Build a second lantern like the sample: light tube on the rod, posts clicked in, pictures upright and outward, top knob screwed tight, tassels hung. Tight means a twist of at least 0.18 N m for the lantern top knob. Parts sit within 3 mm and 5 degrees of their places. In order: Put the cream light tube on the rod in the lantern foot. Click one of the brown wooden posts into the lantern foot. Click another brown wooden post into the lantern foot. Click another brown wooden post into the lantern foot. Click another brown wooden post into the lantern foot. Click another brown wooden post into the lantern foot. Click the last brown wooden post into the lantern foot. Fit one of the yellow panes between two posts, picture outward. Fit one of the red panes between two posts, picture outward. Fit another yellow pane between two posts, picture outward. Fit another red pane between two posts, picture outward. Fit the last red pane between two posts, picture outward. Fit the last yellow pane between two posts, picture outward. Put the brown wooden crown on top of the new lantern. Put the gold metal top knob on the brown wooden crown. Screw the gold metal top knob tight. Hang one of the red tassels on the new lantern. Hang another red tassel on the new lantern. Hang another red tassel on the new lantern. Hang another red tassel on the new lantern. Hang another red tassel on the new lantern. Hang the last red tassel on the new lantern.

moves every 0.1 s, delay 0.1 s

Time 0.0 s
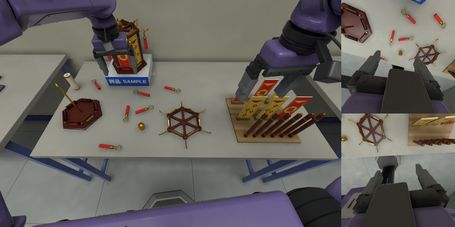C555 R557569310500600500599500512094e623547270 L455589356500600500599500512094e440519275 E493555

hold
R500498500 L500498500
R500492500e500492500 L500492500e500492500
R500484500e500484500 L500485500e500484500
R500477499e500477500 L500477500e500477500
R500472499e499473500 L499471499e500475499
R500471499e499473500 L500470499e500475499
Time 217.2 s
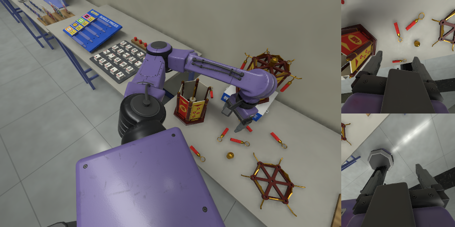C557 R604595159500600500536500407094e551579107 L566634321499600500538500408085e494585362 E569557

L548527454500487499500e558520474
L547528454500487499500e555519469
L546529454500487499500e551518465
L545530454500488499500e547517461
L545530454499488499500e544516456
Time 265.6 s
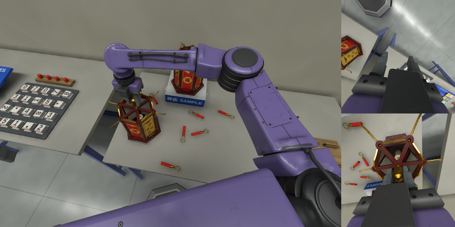C557 R462624340500600499403501522029e544564321 L382603274500600500403500476056e373572195 E486557

R500508500
R500507500
hold
hold
hold
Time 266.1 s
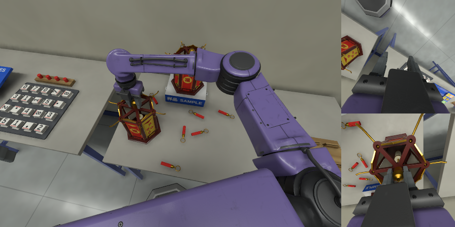C557 R462628340500600498403501522029e544567322 L382603275500600500403500476056e373572195 E486557

R500502500
R500504500500504500500
R500504500500524500500
R500502500500546501500e501488499
R500502500500561500500
R500502500500565500500e500484497
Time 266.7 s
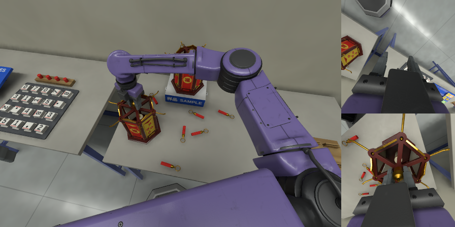C557 R462629340499600499418500557029e544565322 L382603275500600500403500476056e372572195 E486557

R500502500500566500500
R500502500500566500500e498481495
R500502500500566500500
R501502500500566500500e495482494
R501502500500566500500
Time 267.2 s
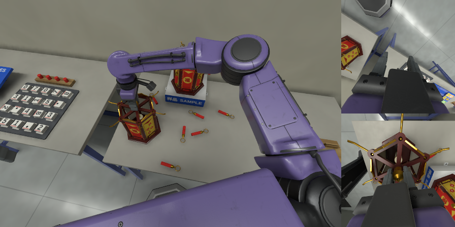C557 R462629340498600500511500599029e542556320 L382603275500600500403500476056e372572195 E486557

R501502500500566500500
R501502500500566500500e489480490
R501502500500566500500
R501502500500566500500e487482488
R501502500500566500500
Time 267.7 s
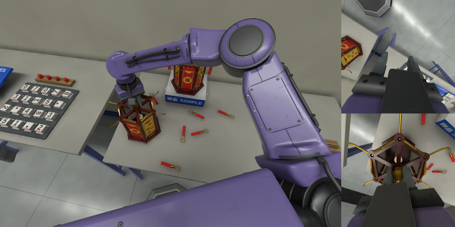C557 R462629340499600502593501538029e539546315 L382603275500600500403500476056e372572195 E486557

R501502499500566500500e485483485
R501502499500566500500
R500502499500566500500e483487484
R500502499500566500500
R500502499500566500500
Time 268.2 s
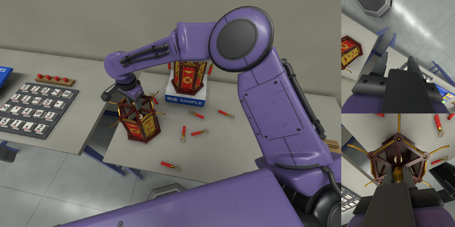C557 R463629340501600502577501436029e531538308 L382603275500600500403500476056e372572195 E486557

R500502499500562500500e484491484
R500502500500542500500
R500502500500520500500
hold
hold
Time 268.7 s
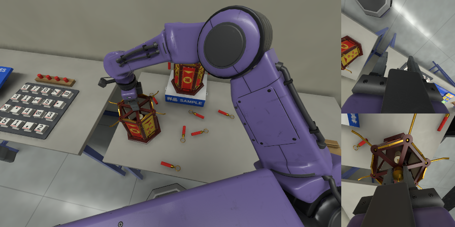C557 R463629340501600501518501402029e526535302 L382603275500600500403500476056e372572195 E486557

hold
R500502500500499500510
hold
hold
hold
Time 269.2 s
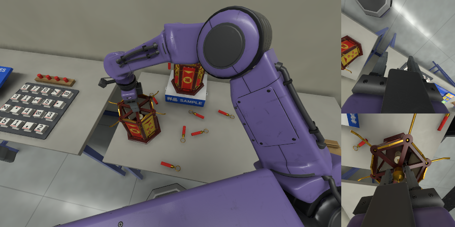C557 R463630340502600501518501402039e526535302 L382603274500600500403500476056e373572195 E486557

R500499499500486500500
R500499499500462500500
R500500500500442500500e515509516
R500500501500434500500
R500501501500432500500e518515519
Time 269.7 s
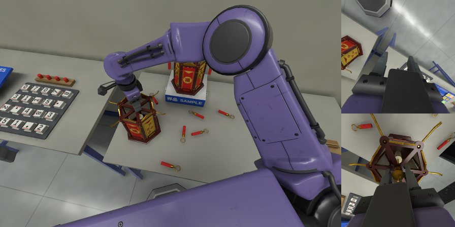C557 R463629340501600502564501423039e528536305 L382603275500600500403500476056e373572195 E486557

R500500500500431500500
R500500499500431500500e517518518
R500500500500432500500
R500500500500432500500e515521516
R500500500500431500500
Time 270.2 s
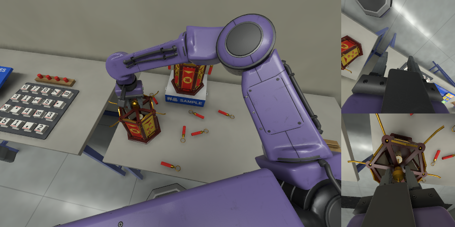C557 R462629340499600502597501524039e537543313 L382603275500600500403500476056e373572195 E486557

R500500500500431500500e512522513
R500500500500431500500
R500500500500432500500e509523510
R500500499500432500500
R500501500500432500500e507523507
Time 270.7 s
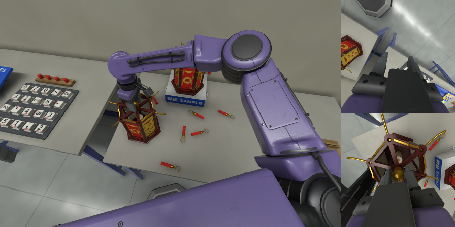C557 R462629340498600500520501598039e542553319 L382603275500600500403500476056e373572195 E486557

R500500500501431500500
R500501499501431500500e505522505
R500500499500431500500
R501500499500431500500e501523504
R501500500500432500500
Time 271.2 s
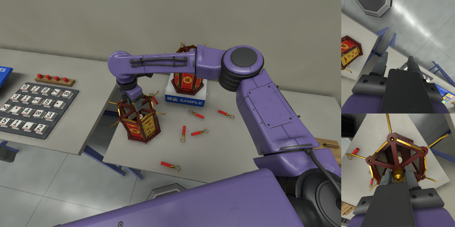C557 R462629340499600498421500561039e544563321 L382603275500600500403500476056e373572195 E486557

R501500500500432500500e500521502
R500500501500431500500
R500500500500431500500e499520501
R500500500501431500500
R500500499500445500500e498515500
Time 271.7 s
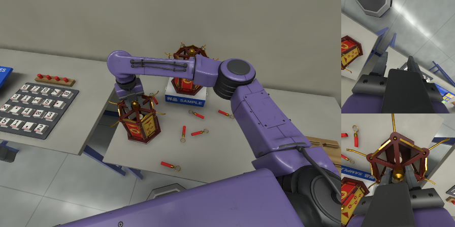C557 R463629340501600499416500445039e544574322 L382603275500600500403500476056e373572195 E486557

R500500500500469500500 Le500499501
R500500500500489500461
hold
hold
hold
R501501500500514500500e502501500
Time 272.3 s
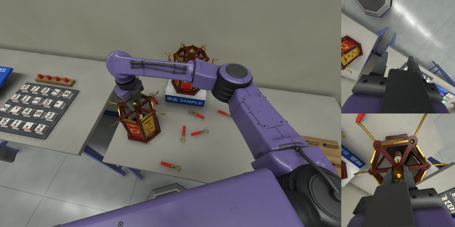C557 R462629340502600499435500424029e544576322 L382603275500600500403500476056e373572195 E486557

R501501499500537500500
R500501499500557500500
R500501499500567500500e500482500
R500501499500569500500
R500501499500569500500e502483499
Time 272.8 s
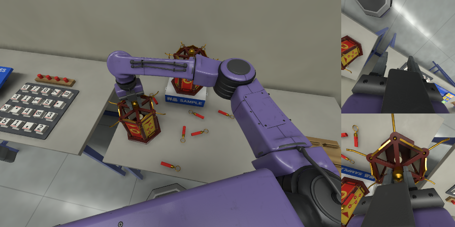C557 R462629340501600498403500476029e544571322 L382603275500600500403500476056e372572195 E486557

R500501499500569500500
R500501499500569500500e500482498
R500501500500569500500
R500501500500569500500e498481496
R500501500500569500500
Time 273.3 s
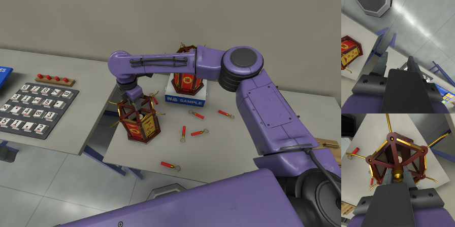C557 R462629340499600499436500577029e544563321 L382603275500600500403500476056e372572195 E486557

R500501500500569500500e495479494
R500501500500569500500
R500501500500569500500e492479492
R500501500500569500500
R500501500500569500500e489481490
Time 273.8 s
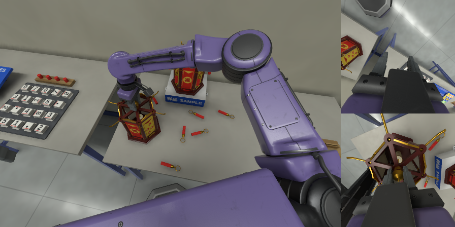C557 R462629340498600501542500591029e541552318 L382603275500600500403500476056e372572195 E486557

R500501500500569500500
R500501501500569500500e486482487
R500501501500569500500
R500501500500569500500e484484485
R501501500500568500500
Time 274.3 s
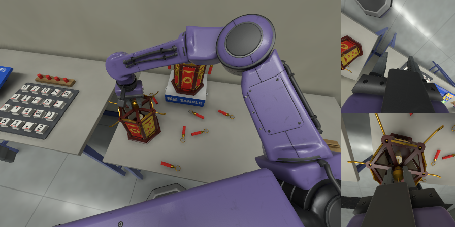C557 R462629340499600502600501501029e536542312 L382603275500600500403500476056e372572195 E486557

R501501500500568500500
R501501500500569500500e482488484
R501501500500569499500
R501501500500555499500
R501501500500531500500
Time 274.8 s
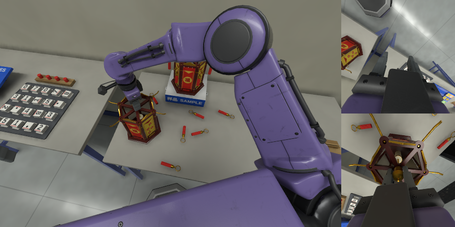C557 R463629340501600501544500410029e528536305 L382603275500600500403500476056e373572195 E486557

R501501500500511500500
hold
hold
R501501500500499500510
hold
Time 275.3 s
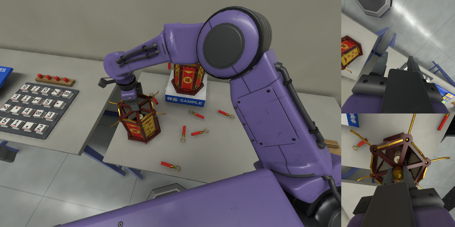C557 R463629340501600501518500402029e525535302 L382603275500600500403500476056e373572195 E486557

hold
hold
R500499500500496500500
R500500500500475500500e507505508
R500500500500452500500
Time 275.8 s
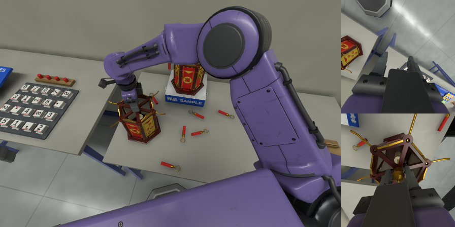C557 R463630340501600501520500402039e526535302 L382603275500600500403500476056e373572195 E486557

R500500500500436500500e517511518
R500500501500432500500
R500500501500431500500e518516519
R500500500500431500500
R500500500500431500500e517519517
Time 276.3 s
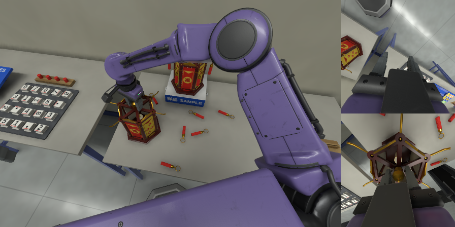C557 R462630340500600502591500458039e532540309 L382603275500600500403500476056e372572195 E486557

R500500500500432500500
R500500500500432500500e514520514
R500500500500432500500
R500500500500431500500e512523512
R500500499500431500500
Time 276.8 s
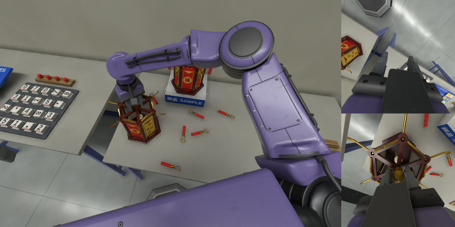C557 R462630340499600501577500564039e540548316 L382603275500600500403500476056e373572195 E486557

R500500500500431500500e509523509
R500500500500432500500
R500501500500432500500e506524507
R500500499500431500500
R501500499500431500500e503523505
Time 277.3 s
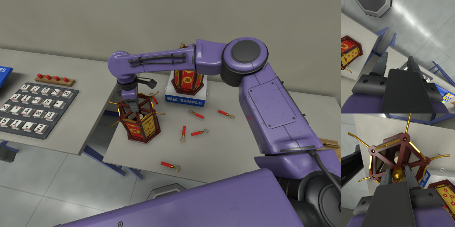C557 R462629340498600499476500597039e543559320 L382603275500600500403500476056e373572195 E486557

R501500500500431500500
R500501500500432500500e501520502
R500500500500432500500
R500500499500431500500e501519501
R500500500500431500500
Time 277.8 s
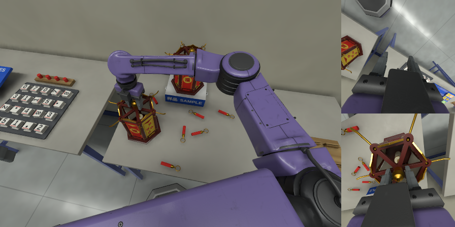C557 R462629340500600498402501521039e544568322 L382602275500600500403500476056e372572195 E486557

R501500500500431500500e500521501 Le499499500
R501500500500436500500
R500500500500456501500
R500500500500480501461
R500500500500495500500
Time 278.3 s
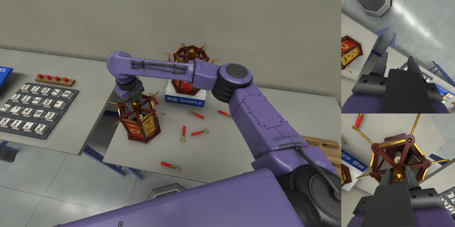C557 R463630340502600499431500427039e544576322 L382603275500600500403500476056e373573195 E486557

hold
hold
R500500500500504500500
R500500500500525500500e502497500
R500500500500549500500
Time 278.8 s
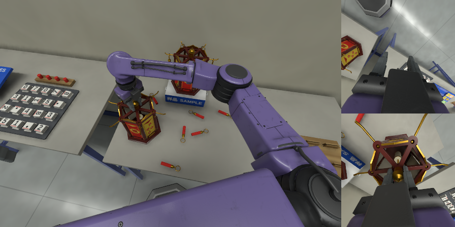C557 R463630340502600499434500425029e544576322 L382603275500600500403500476056e372573195 E486557

R500500500500564500500e502483500
R500500500500568500500e501482500 Le500499500
R500500500500568500500
R500500500500569500500e501481499
R500500500500569500500
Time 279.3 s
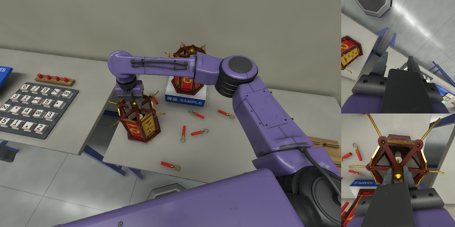C557 R462630340500600498400500510029e544569322 L382603275500600500403500476056e373572195 E486557

R500500500500569500500e499482498
R500500500500569500500
R500500500500569500500e496480496
R500500500500569500500
R500500500500568500500e494480494
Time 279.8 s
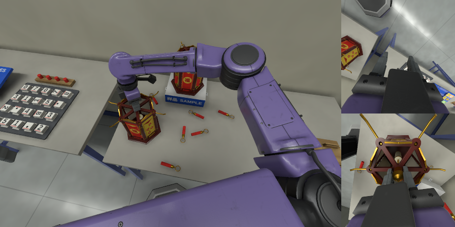C557 R462630340498600499466500594029e544560321 L382603275500600500403500476056e372572195 E486557

R500500500500569500500
R500500500500569500500e491479491
R500500500500569500500
R500500500500568500500e488480489
R500500500500568500500
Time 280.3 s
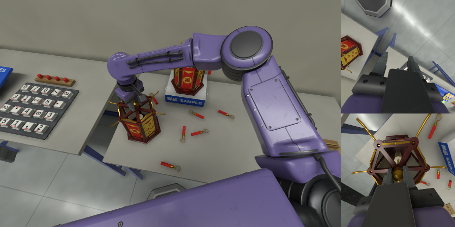C557 R462630340498600502570500572029e540550317 L382603275500600500403500476056e372572195 E486557

R500500500500569500500e486482487
R501500500500569500500
R501500500500569500500
R501500500500569500500e484485484
R501500500500569500500
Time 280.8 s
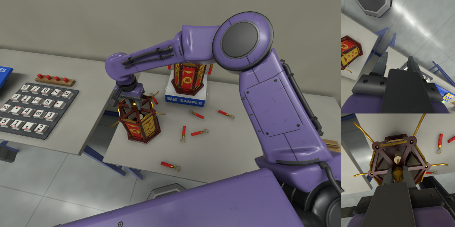C557 R463630340500600502595500468029e533541310 L382603275500600500403500476056e373572195 E486557

R501500500500569500500
R501500500501564500500e483490483
R501500500501543499500
R500500500501520499500
R500500500500505500500
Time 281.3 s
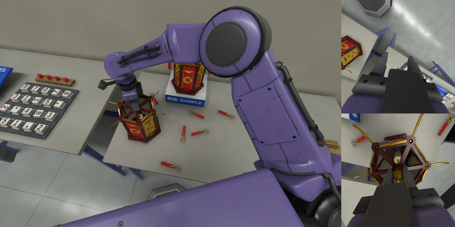C557 R463630340502600500523500403029e527535303 L382603275500600500403500476056e373572195 E486557

hold
hold
R500500500500500500510
hold
hold
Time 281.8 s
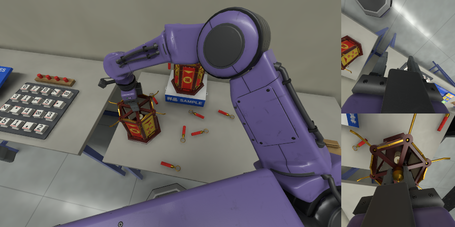C557 R463630340502600500518500402039e526535303 L382603275500600500403500476056e373572195 E486557

hold
R501500500500496500500
R501500500500475500500
R500500500500451500500e513507513
R500500500500436500500
R500500501500432500500
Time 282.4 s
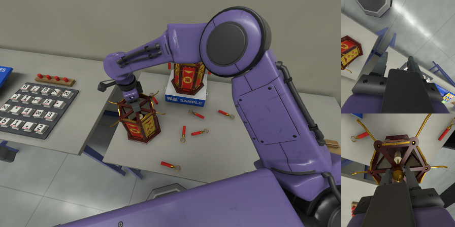C557 R463630340502600501555500417039e529537306 L382603275500600500403500476056e373572195 E486557

R500500500500432500500e518515518
R500500500500432500500
R500500500500431500500
R500500500500431500500e516520516
R500500500499431500500
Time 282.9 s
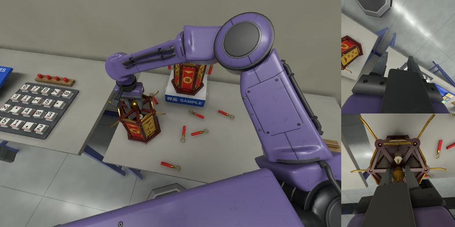C557 R462630340500600502600500502039e536543312 L382603275500600500403500476056e373572195 E486557

R500500500500432500500
R500500500500432500500e511521511
R500500499500431500500
R500500500500431500500e509525510
R500500500500431500500
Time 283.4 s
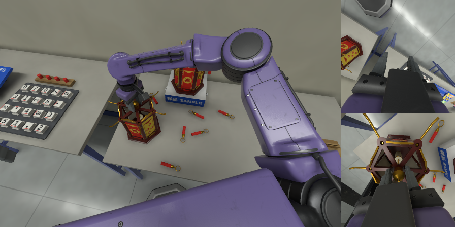C557 R462630340498600500542500591039e542553319 L382603275500600500403500476056e373572195 E486557

R500501500500432500500e505524507
R501500500500432500500
R501500500500432500500e504521504
R500500500501431500500
R500501499501431500500e499522503
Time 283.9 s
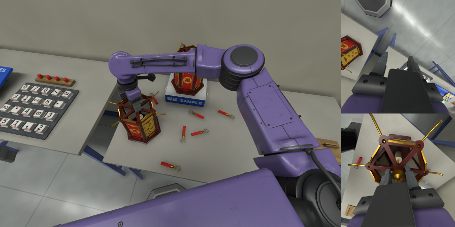C557 R463630340499600498436501577039e544563321 L382603275500600500403500476056e373572195 E486557

R500500500500431500500
R501500500500431500500e500522502
R501500500500431500500 Le500501500
R501500499500432500500
R500500500500436500500
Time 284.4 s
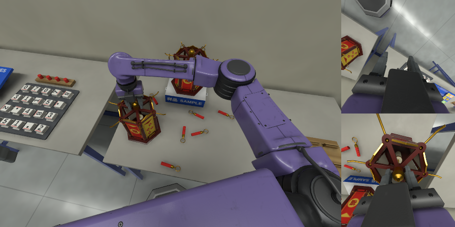C557 R463631340501600498403500476039e544574322 L382604274500600500403500476056e373572194 E486557

R499500500500456500500
R500501500500479500461
hold
hold
hold
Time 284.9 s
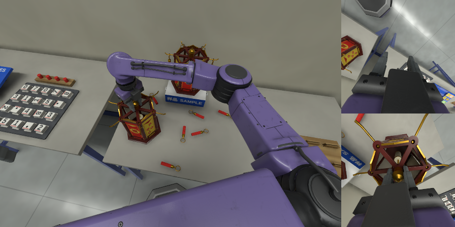C557 R463630340502600499435500424030e544577322 L382603275500600500403500476056e373572195 E486557

R500499500500505500500
R500499500500525500500e501496500
R500499500500549500500
R500499500500564500500e503485500
R500499500500568500500
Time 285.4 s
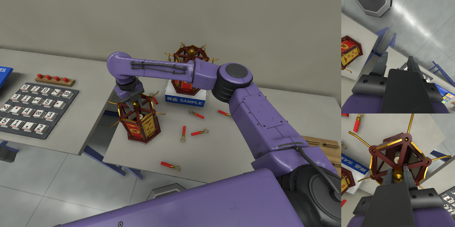C557 R462630340501600498416500446030e544575322 L382603275500600500403500476056e372572195 E486557

R500499500500568500500e501484500
R500499500501569500500
R500499500500569500500e501480498
R500499500500569500500
R500500500500569500500e499481497
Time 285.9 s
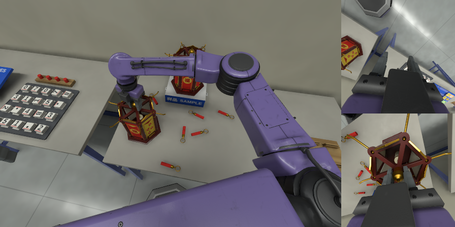C557 R462630340499600498421500561030e544564322 L382603275500600500403500476056e372573195 E486557

R500500500500569500500
R500500500500569500500e496480495
R500500500500568500500
R500500500500569500500e493479493
R500500500500569499500
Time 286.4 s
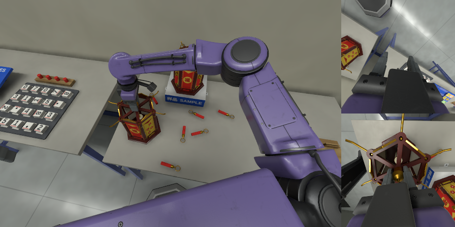C557 R462630340498600500510500600030e543556320 L382603275500600500403500476056e372572195 E486557

R500500500500569499500e490480490
R500500500500568500500
R500500500500568500500e488481488
R500500500500569500500
R501500500500569500500e485482486
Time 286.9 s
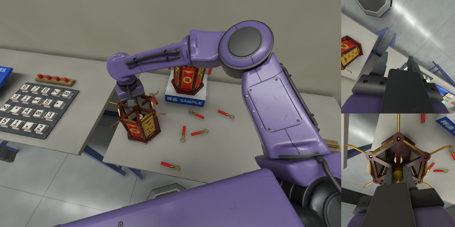C557 R462630340499600502594501535030e538546315 L382603275500600500403500476056e372572195 E486557

R501500500500569500500
R501500500500569499500e483485484
R501500500500569499500
R501500500500568499500e482488483
R501500500500564499500
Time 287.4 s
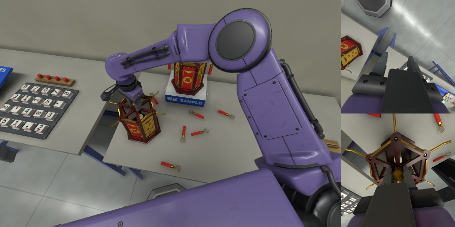C557 R462630340500600501571501430030e531538308 L382603275500600500403500476056e373572195 E486557

R501500500500544499500
hold
hold
R501499500500500500500
hold
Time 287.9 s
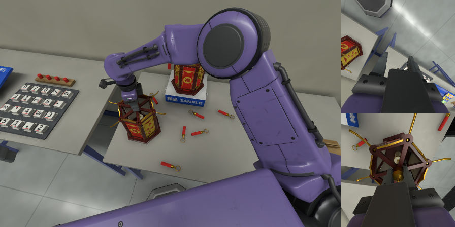C557 R463630340502600501518500402030e526535303 L382603275500600500403500476056e373572195 E486557

R501499500500500500510
R501499500500500500509
hold
R500500500
R500500500500496500500
